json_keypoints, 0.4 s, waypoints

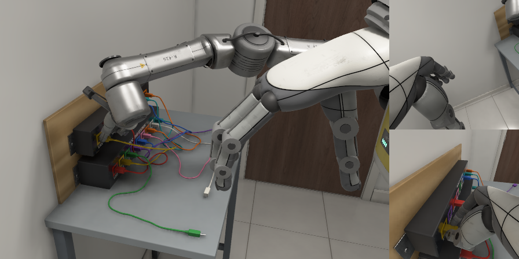R 823 -84 145, 55 -14 -82, -19 -98 3, 1, tips 17 39 133, 17 65 135, 7 49 68, -11 47 60. L 461 404 397, 0 0 -100, -100 0 0, 104, tips 9 10 133, 25 -112 135, 6 -113 135, -11 -113 131. Base. Camera 535 696 585, 6 -89 -46, -100 -8 4
{"right": {"points": [756.9, -67.2, 243.7, 825.5, -73.3, 144.9, 821.5, -93.8, 145.6], "thumb": [16.8, 39.5, 133.2], "index": [16.8, 64.5, 135.3], "middle": [6.9, 48.7, 67.6], "ring": [-10.7, 46.7, 59.8]}, "left": {"points": [461.1, 403.5, 516.8, 399.2, 403.5, 396.8, 522.9, 403.5, 396.7], "thumb": [8.8, 9.9, 133.1], "index": [24.9, -112.5, 134.8], "middle": [6.5, -112.6, 135.3], "ring": [-11.4, -113.2, 131.3]}, "base": [0.0, 0.0, 0.000]}

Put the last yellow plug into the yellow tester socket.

{"right": {"points": [752.4, -66.8, 242.8, 821.4, -73.2, 144.4, 817.6, -92.9, 145.0], "thumb": [21.3, 75.3, 114.8], "index": [24.9, 26.6, 114.7]}, "left": {"points": [462.8, 403.1, 516.2, 400.9, 403.3, 396.2, 524.6, 403.3, 396.2]}, "base": [0.4, 0.2, 0.000]}
